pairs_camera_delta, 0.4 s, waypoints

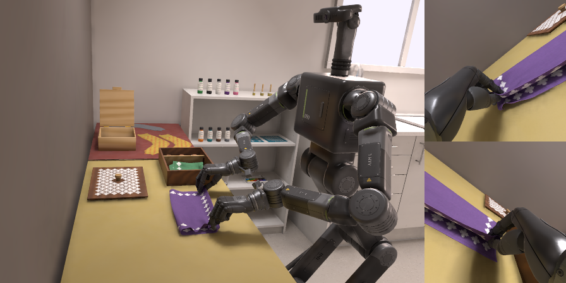R -45 187 1359, -57 81 14, -80 -51 -31, 0, tips 15 40 125, 24 49 125, 7 50 127, -10 43 56, -22 42 51. L 4 265 1104, -57 81 14, 80 51 30, 0, tips 14 -48 124, 25 -53 127, 3 -43 123, -10 -43 56, -22 -42 51. Base. Camera 587, 7 -96 -28

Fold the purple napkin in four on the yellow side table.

R: position x=+0 y=+0 z=+0 grip=+17 thumb thumb_x=+0 thumb_y=-11 thumb_z=+0 index index_x=+1 index_y=+15 index_z=+0 middle middle_x=-1 middle_y=+15 middle_z=-2 ring ring_x=+0 ring_y=-2 ring_z=+6 little little_x=+0 little_y=-2 little_z=+6 | L: grip=+16 thumb thumb_x=+0 thumb_y=+18 thumb_z=+1 index index_x=-2 index_y=-11 index_z=-1 middle middle_x=+3 middle_y=-21 middle_z=+2 ring ring_x=+0 ring_y=+2 ring_z=+6 little little_x=+1 little_y=+2 little_z=+8
